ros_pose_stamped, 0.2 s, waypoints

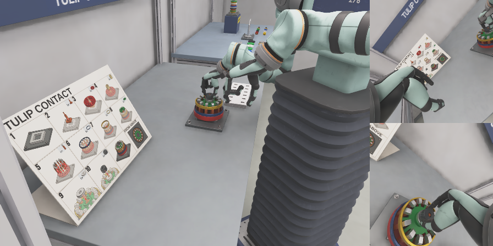R 300 -295 115, -1 0 -100, 40 -92 0, 16, tips 13 21 104, 13 60 106, 5 38 52. L 442 55 273, 0 0 -100, -70 71 0, 25, tips 13 -13 104, 13 -66 106, 5 -36 62. Base. Camera 832 524 563, -39 -76 -51, -89 46 1
right_pose: {position: {x: 0.3004, y: -0.2952, z: 0.1154}, orientation: {x: 0.979, y: 0.202, z: -0.003, w: 0.000}}
right_gripper: {position: 0.0155}
right_thumb: {thumb_x: 0.0130, thumb_y: 0.0208, thumb_z: 0.1045}
right_index: {index_x: 0.0125, index_y: 0.0602, index_z: 0.1056}
right_middle: {middle_x: 0.0053, middle_y: 0.0377, middle_z: 0.0525}
left_pose: {position: {x: 0.4420, y: 0.0548, z: 0.2729}, orientation: {x: -0.378, y: 0.926, z: 0.001, w: 0.001}}
left_gripper: {position: 0.0253}
left_thumb: {thumb_x: 0.0129, thumb_y: -0.0133, thumb_z: 0.1042}
left_index: {index_x: 0.0130, index_y: -0.0659, index_z: 0.1056}
left_middle: {middle_x: 0.0053, middle_y: -0.0364, middle_z: 0.0621}
base: {forward: 0.0000, left: 0.0000, turn_left: 0.000}

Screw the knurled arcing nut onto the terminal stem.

right_pose: {position: {x: 0.3009, y: -0.2956, z: 0.1148}, orientation: {x: 0.912, y: 0.411, z: -0.002, w: 0.000}}
right_gripper: {position: 0.0178}
right_thumb: {thumb_x: 0.0126, thumb_y: 0.0181, thumb_z: 0.1045}
right_index: {index_x: 0.0136, index_y: 0.0613, index_z: 0.1056}
right_middle: {middle_x: 0.0053, middle_y: 0.0377, middle_z: 0.0524}
left_pose: {position: {x: 0.4419, y: 0.0551, z: 0.2729}, orientation: {x: -0.374, y: 0.927, z: 0.005, w: 0.005}}
left_gripper: {position: 0.0254}
left_thumb: {thumb_x: 0.0130, thumb_y: -0.0139, thumb_z: 0.1042}
left_index: {index_x: 0.0130, index_y: -0.0652, index_z: 0.1057}
left_middle: {middle_x: 0.0053, middle_y: -0.0364, middle_z: 0.0622}
